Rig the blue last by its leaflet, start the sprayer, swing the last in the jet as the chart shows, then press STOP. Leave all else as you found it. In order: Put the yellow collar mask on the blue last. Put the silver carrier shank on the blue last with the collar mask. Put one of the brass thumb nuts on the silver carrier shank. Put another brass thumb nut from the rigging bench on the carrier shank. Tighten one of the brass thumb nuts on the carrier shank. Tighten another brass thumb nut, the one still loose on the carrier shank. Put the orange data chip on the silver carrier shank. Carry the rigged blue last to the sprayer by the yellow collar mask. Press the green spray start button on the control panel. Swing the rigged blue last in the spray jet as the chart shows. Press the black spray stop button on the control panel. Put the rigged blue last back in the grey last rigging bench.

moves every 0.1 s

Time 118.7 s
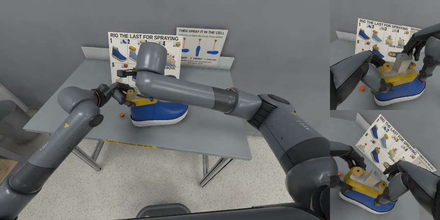C552 R486598355500600500496500600083t518495624i528598626m506592625r484585623e571577307 L466607351570570514519500402051t517488624i527420625m506420625r485427621e395605245 E496551

Ri501509498m500523503
Rm500508500r499512498
Ri500503499 Lt505464491i499523495m499514497
L500499500t502483498i500510499m500506499
Rm500501499 Lt500501500i500499500m500499500
L493492498t500501500r500499500
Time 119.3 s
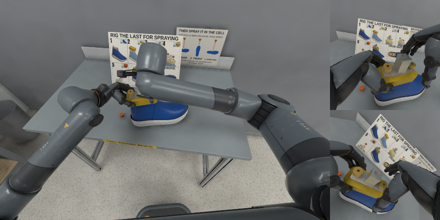C552 R486598355500600500496500600096t517487622i529606623m506607625r482607621e571577307 L466607351570570514519500402053t517489624i527420625m506419625r485427621e395605245 E496551

L484484496t500501500i500498500m500498500r500498500
L479477495t500501500i500498500m500498500r500497500
L478477494t500503500i500496500m500496500r500495500
L484484496t500508500i501491500m500492500r499486500
Lt500511500i501487500m500487500r499484500
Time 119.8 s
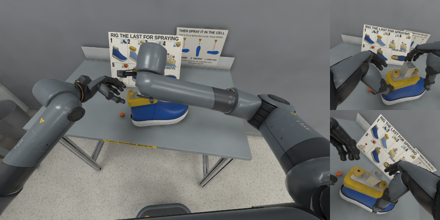C552 R486598355500600500496500600096t517487622i529606623m506607624r482607621e572577307 L456597349570570514519500402063t517494624i527415625m506414625r485421622e389600243 E496551

Li501489500m500489499r499484500
Li500495500m500495499r499491499
Lt500501500
hold
Lt500502500i500498500m500513498r500505500
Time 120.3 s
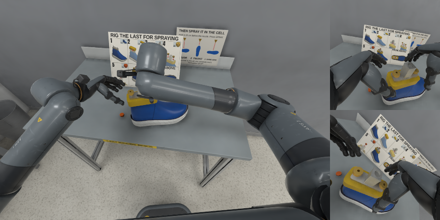C552 R486598355500600500496500600096t517487622i529606623m506607624r482607621e571577307 L456597349570570514519500402081t517502624i528405625m506405624r483405621e389600243 E496551

Lt500506500i500494500m500534486r502527494
Lt500509499i501491499m500547463r504549473
Lt501508498i501493499m500536456r503546454
Lm500518465r501527454
Lt500503499r500508475
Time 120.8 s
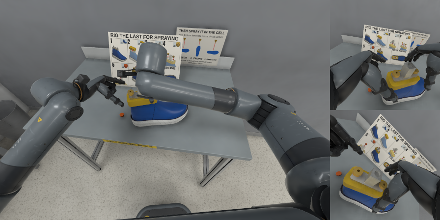C552 R486598355500600500496500600096t517487622i529606623m506607624r482607621e571577307 L456597349570570514519500402070t517512622i529395624m506455578r487459574e389600243 E496551

hold
Lr500500496
Lr500500496
hold
hold
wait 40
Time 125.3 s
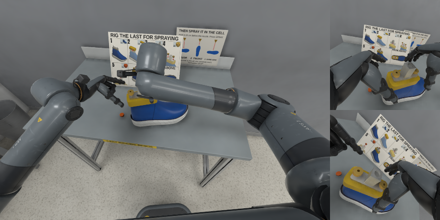C552 R486598355500600500496500600096t517487622i529606623m506607624r482607621e571577307 L456597349570570514519500402071t517513622i529395624m506456575r487460567e389600243 E496551

R503501500499499507500t500509501i499491501m500494500r500495500 L502495500498499507500t500489502i500505501
R506501501498498514500 L504490500496497514500t500483502i499510501
R509501502498497517500t500507501m500494500 L505488501495497517500t500483502i499511501
R509502501498497517500m500494500r500496500 L506488501495497517500t500488500i499512500
R508502501498497517500r500495500 L505489501495497517500t500489500i499512500
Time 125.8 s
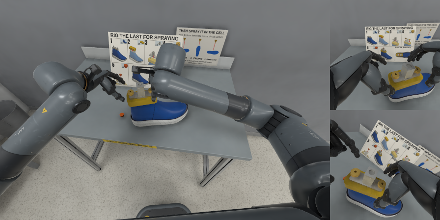C552 R488598355478597497492502600086t517496623i528597624m506600624r483601621e580583300 L457593349552585511523499403047t517496624i528407625m506456575r487460567e387593255 E496551

R507502501498497517500 L505490501495496517500t500489500i499511500
R506502501498497517500 L506492502495496517500t500493500i499511500
R507502501498497517500e519512479 L509494502495497517500i500505500
R508502501498497517500 L511495503495497517500i500505500
R507502501498497517500 L512496503495497517500
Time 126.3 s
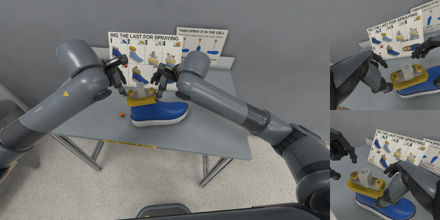C552 R491599355449586491485501599085t517496623i528597624m506597624r483597621e591591289 L460590350522597506530499405030t517486624i526421625m506456575r487460567e391583274 E496551

R505504501498497517500 L512497502495497517500t500503500i500501500
R502507500498497516500 L510497502495497516500t500496499i499507499m500500499r500500499e515478530
R495511499498499511500 L506497502497498510500t500499500i500501500e507482518
R488515498499500506500 Lt500495500i500504500
R484516497 Lt500501500i500497500
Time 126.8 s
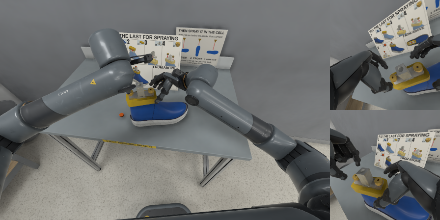C552 R489603355431571487482500598085t517496623i528597624m506597624r483597621e592598280 L463589350500600500535500406027t517484624i526425625m506456574r487460566e397575286 E496551

R484515496 Lt500501500
R490509497 Lt500501500m500500501
R497504499
hold
hold
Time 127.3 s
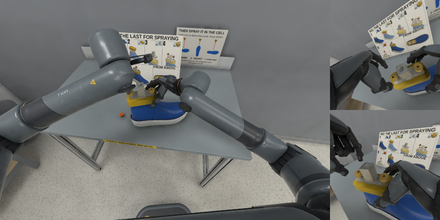C552 R485607354431571487482500598085t517496623i528597624m506597624r483597621e589600280 L463589350500600500534500406028t517484624i526423625m506456575r487460566e397575286 E496551

L501506501t500497500i500502500e496495499
L501512502t500496500i500503500m500500499e494491499
L501512502t501486498i499513498m500500497r500500498e495495498
L500510501t500499500i500501500m500500499r500500501
L500510500t500490498i499509498m500500499r500500499
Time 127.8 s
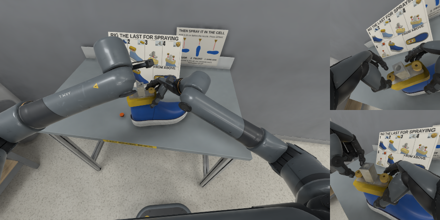C552 R485607354431571487482500598085t517496623i528597624m506597624r483597621e590600280 L464594351500600500534500406015t517476623i526431624m506456573r487460565e396573285 E496551

L500509499t499505501i500495501m500500502r500500501
L500505500
Lt500506501m500500501r500500501
L500501501t500503500
Lt500501500
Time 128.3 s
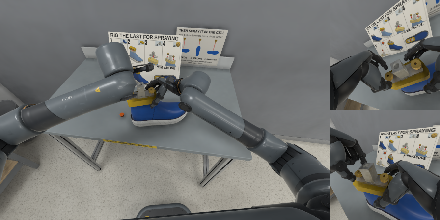C552 R485607354431571487482500598085t517496623i528597624m506597624r483597621e590600280 L464596351500600500534500406023t517481624i526427625m506456575r487460566e396574285 E496551

L500500499
hold
hold
hold
L500501499t500494500i499504500
L501503498
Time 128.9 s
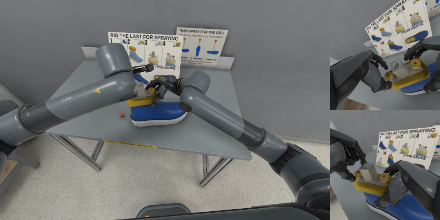C552 R485607354431571487482500598085t517496623i528597624m506597624r483597621e590600280 L464597351500600500534500406020t517479624i526428625m506456575r487460567e396574284 E496551

Li499504500
Lt500495500i499504500
L500500499t500496500i499504500
Lt500501500i499504500
Li499505500
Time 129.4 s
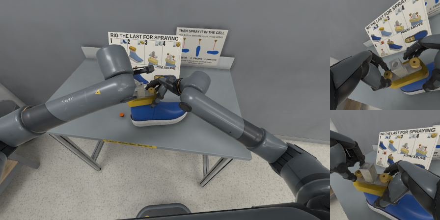C552 R485607354431571487482500598085t517496623i528597624m506597624r483597621e590600280 L464597350500600500534500406013t516475624i525435625m506456575r487460567e395575284 E496551

Li499505500
Li499505500
Lt500498500i500501500
Lt501494499i500504499m500500499r500500499
Lt501490498i499507497m500500497r500500497
Lt501489497i499510496
Lt501490498m500500497r500500497
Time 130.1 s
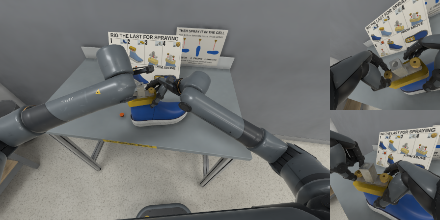C552 R485607354431571487482500598085t517496623i528597624m506597624r483597621e590600280 L464597350500600500534500406009t516473623i525439624m506456572r487460564e396574284 E496551

Rt500504500i500495500m500497500r500498500 Lt501492499i499508498
Rt500506500i499493500m500495500r500496500 Lt501498500i500502500m500500501r500500501
Rt500506500i499493500m500495500 Lt500501500i500499500
Rt500506500i499493500m500495500r500496500 Lt500502500i500498500
Rt499506500i499493500m500495500r500496500 Lt500502500i500498500
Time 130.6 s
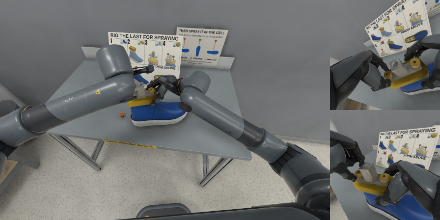C552 R485607354431571487482500598070t517503623i527588624m506591624r483592621e590600280 L464597350500600500534500406012t516475624i525436625m506456573r487460564e395574284 E496551

Rt499506500i499493500m500495500r500496500 Li500499500
Rt500505500i499494500m500495500r500496500
Rt500505500i499494500m500495500r500496500 Li500498500
Rt500505500i500499500m500495500r500496500 Lt500499500i500497500m500500501r500500501
Rt500505500m500495500r500495500 Lt501499500m500500502r500500502
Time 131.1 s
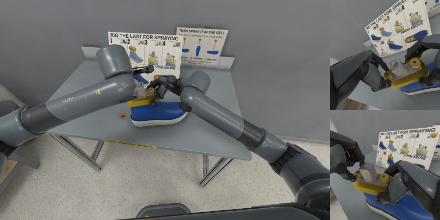C552 R485607354431571487482500598056t517510623i527583624m506583624r484586621e590600280 L464597350500600500534500406014t516476624i525434625m506456573r487460565e396574284 E496551

Rt500499500m500495500r500495500
Rt500506500i500495500m500499500r501493500
Rt501522497i499486499m500494499r501493500
Rt503537492i498479497m500490498
Rt504540489i498477496m500488497 L501500501t500499500
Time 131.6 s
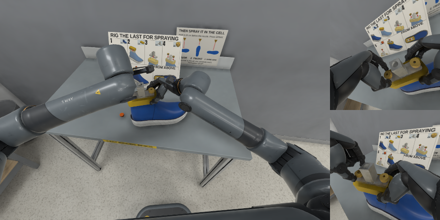C552 R485607354431571487482500598052t516514623i527582624m506583624r485577621e590600280 L464597350500600500534500406014t517475624i525433625m506456575r487460566e395575284 E496551

Rt504540488i498475495m500486497r500498500 L507500509
Ri498474495m500485497r500498500 L512500515
Rt504539489 L504500509
Rt504538489 L491500500500500500500t502494499
L482499497t502492499
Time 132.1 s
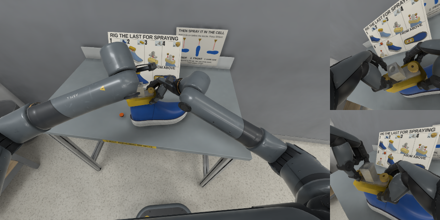C552 R485607354430571487482500598052t517515624i527582624m506583624r485576621e589600280 L465597353500600500534500406019t518480624i525433625m506456575r487460566e397574286 E496551

L480499497t500491498
L489500487t499489498
L501500476t499489498
L510500484t499496500e500500500
L514500498t499502501
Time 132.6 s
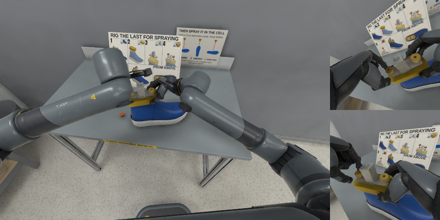C552 R486607354431571487482500598052t516514623i527582625m506583625r485575621e590600280 L463597347500600500535500406011t517470623i526429626m506456575r487460566e394575282 E496551

L519500502t500504501i500504499
L519501503i499507499
L510501514t500502500
L498500524i499508499
L489499517t500501500i500501500
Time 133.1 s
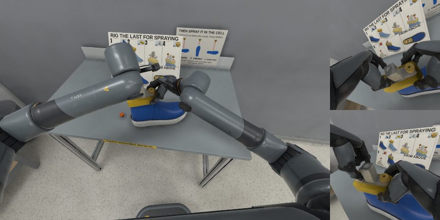C552 R485607354431571487482500598052t516514623i527582625m506583625r485575621e589600280 L468597354500600500534500406014t517477624i525435625m506456575r487460566e399575288 E496551

L485500502i500499500
L481500497i500497500
L481500497t497494499
L489501487t496491499
L501501476t498490498e492499492
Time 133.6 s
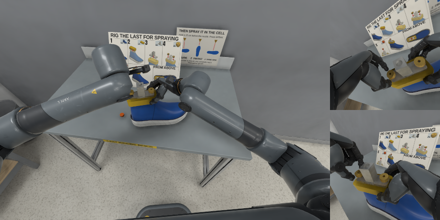C552 R485607354431571487482501598052t517514624i527582625m506582625r485575621e590600280 L462597349500600500534500406013t516474624i525433625m506456575r487460566e394575283 E496551

L510500484t500496499e501500501
L515499498t501501500
L518500503i500504500
Rt506540488 L519501503
L510500514i499508499
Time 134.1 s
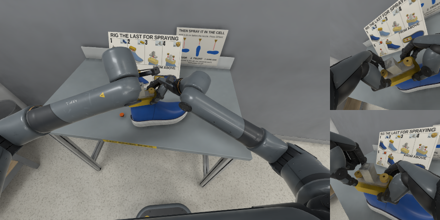C552 R485607354431571487482501598052t516514623i527581625m506582625r485575621e590600280 L469597348500600500534500406013t517474623i525431625m506456575r487460566e397575286 E496551

L498500525i499507499
L489500517i500501499
L485500502i500499500
L482500497i500498500
L481501497t497495499
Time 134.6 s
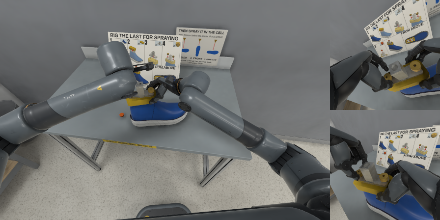C552 R485607355431571487482500598051t518514624i527582625m506582625r485575621e589600280 L463597353500600500534500406019t518480624i525434625m506456575r487460566e396574285 E496551

L489501486t497493499i500499500e488497489
L501500476t498491499
L510500483t500497500
L515500498t501500500i500501500
L518500503t501502500
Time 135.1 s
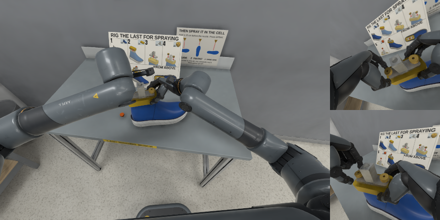C552 R486607354431571487482500598052t516514623i527581625m506582625r485575621e590600280 L465597347500600500535500406014t517473623i526428626m506456575r487460566e395574284 E496551

L519500503i499506499
L510500513i499508499
L498500525
L489501517i500501500
L485500502i500498500
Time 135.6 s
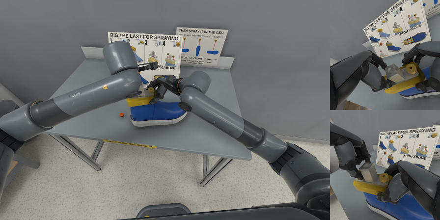C552 R485607354431571487481500598052t517514623i527582625m506582625r485575621e589600280 L466597354500600499534499406016t519478624i525435625m506456575r487460566e398574287 E496551

L482500497
L481500497t496495499
L489501487t496492499
Rt502539489m500486497 L501500476t498491499e492500491
L511500483t500497500
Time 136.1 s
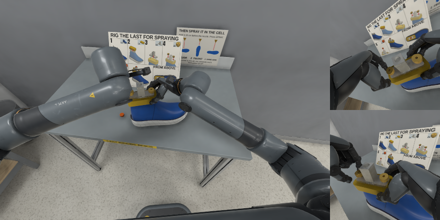C552 R485607354431571487482500598052t516514623i527581625m506582625r485575621e590600280 L462597347500600500534500406013t516473623i526431625m506456575r487460566e393574282 E496551

L515500497t501501500
L518500503
Rt506540488 L518501504i500506499
L510500514i499508499
L498500524
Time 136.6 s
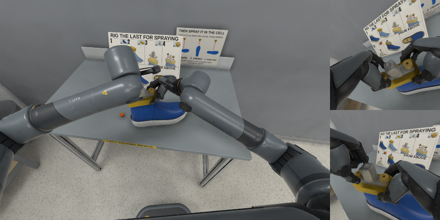C552 R485607354431571487482500598052t516514623i527581625m506582625r485575621e589600280 L468597351500600500534500406012t517474623i525434625m506456575r487460566e398575287 E496551

L490500516i500501500
L485500502i500498500
L481500498t499496500
L481500497t497494499
L489501486t497491499e488497489
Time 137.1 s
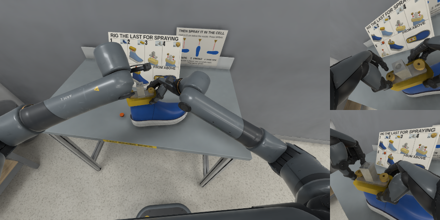C552 R485607355431571487482500598052t518514623i527582625m506582625r485575621e590600280 L461597352500600500534500406017t517478624i525433625m506456575r487460566e395574284 E496551

L501501476t498490499
L511500483t500497500
L515499498t501501500
L518500503i500504500
L518501502t501502500i500506499
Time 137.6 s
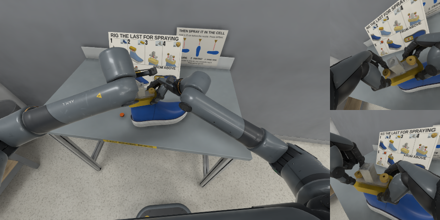C552 R485607354431571487481500598052t516514623i527581625m506582625r485575621e590600280 L467597347500600500534500406015t517473623i526428626m506456575r487460566e396575285 E496551

L505500505i499508499
L490500509i499507499
L488500508i500504499
L494500503i500502500
Li500498500
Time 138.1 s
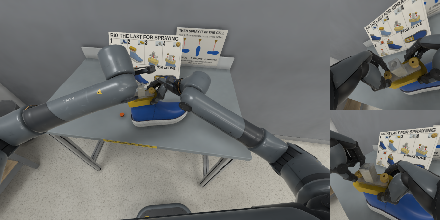C552 R485607354431571487482500598052t516514623i527581625m506582625r485575621e590600280 L465597350500600500534500406012t517475624i525436624m506456575r487460566e396574285 E496551

hold
hold
hold
L506501509t499499500
L510501516
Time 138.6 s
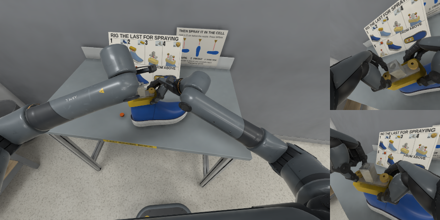C552 R486607355431571487482500598051t516514623i527582625m506582625r485575621e590600280 L467597352500600500534500406016t516478624i525433625m506456575r487460566e397574286 E496551

L502501510
L490501500
L482500497t501493499
L481500497t499492499
L490500487t499490499e488497490
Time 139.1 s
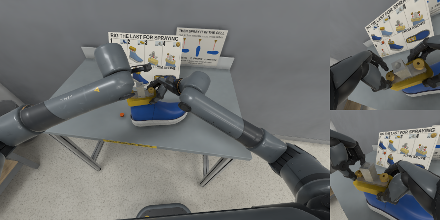C552 R485607355431571487482500598052t517514623i527582625m506582625r485575621e590600280 L462597352500600500534500406016t517477624i525433625m506456575r487460566e395574284 E496551

L501501476t500490498
L510500483500501501500t500496499
L514500498t500502500
L518501503t500504501
L519501503i499506500
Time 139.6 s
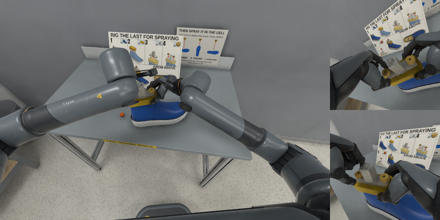C552 R485607354431571487481500598052t516514623i527581625m506582625r485575621e590600280 L467597347500600500534500406014t517473623i526428625m506456575r487460566e396574285 E496551

L510500513i499508499
L498499524500500500500t500501500i499507499
L489500517i500501500
L485500503i500498500
L482500497
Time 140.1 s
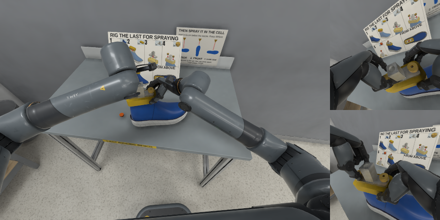C552 R485607354431571487482500598052t518514623i527582625m506582625r485575621e589600280 L465597353500600500533500406018t519479624i525434625m506456575r487460566e397574286 E496551

L481501496t497495499
L489501486t497492499e489498489
L501500476t498491499e492500491
L511500484t500497499e501502500
L515500498t500501500
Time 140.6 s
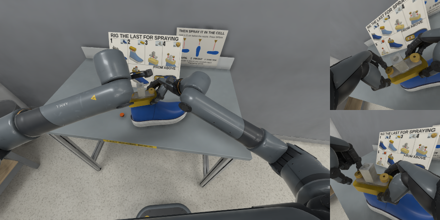C552 R485607354431571487482500598051t516514623i527581625m506582625r485575621e590600280 L464597347500600501534501406013t516472623i526429625m506456575r487460566e393574283 E496551

L518501503t501502500
L518501503i499506499
L510500513i499508499
L498499524i499507499
L490500517i500501500
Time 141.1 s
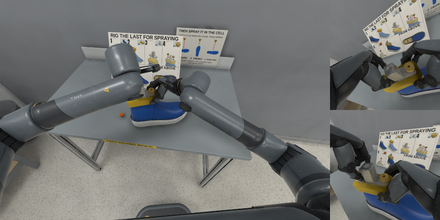C552 R485607354431571487481500598051t516514623i527582625m506582625r485575621e590600280 L468598353500600500534500406014t518477624i525435625m506456575r487460566e399574288 E496551

L485500503i500498500
L482500497
L481501496t496495499
L489501486t496492499e488498489
L501501476t497491499e492500492
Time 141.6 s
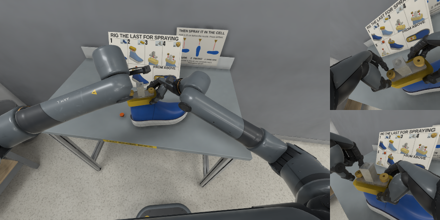C552 R485607354431571487482500598052t517514623i527582625m506582625r485575621e590600280 L462598349500600500534500406013t516475623i525433625m506456575r487460566e394573283 E496551

L511500484t500497500
L515500498t501501500
L518500503
L518500503i499507499
L510500513i499508499
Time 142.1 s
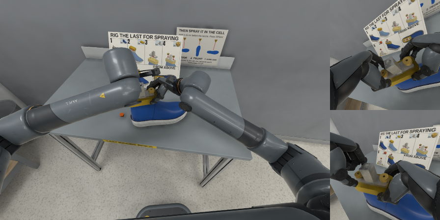C552 R485607354431571487481500598051t516514623i527581625m506582625r485575621e590600280 L469597348500600500534500406013t517474623i525432625m506456575r487460566e397574286 E496551

L498500525i499506499
L490500517i500501500
L485500502i500498500
L482500497
L481500497t497495499
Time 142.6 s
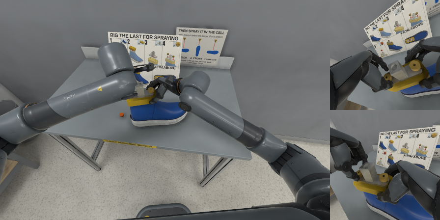C552 R485607355431571487482500598052t518514623i527582625m506582625r485575621e589600281 L463597353500600500534500406019t518481624i525433625m506456575r487460566e396574285 E496551

L489500487t497492499e488497489
L501500476t498491499
L511501483t500496500
L515500498t501500500i500501500
L518500503
